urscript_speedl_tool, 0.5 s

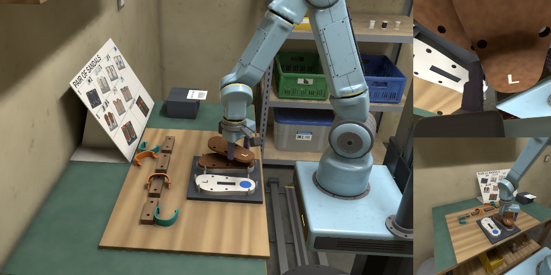R 83 635 960, 0 100 -4, 67 3 74, 63. Camera 718, 1 52 86, 100 -2 0

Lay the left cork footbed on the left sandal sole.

speedl(in_tool([-0.133, -0.132, 0.003, -0.06, 0.02, -1.12]), a=5)
rq_move(81)
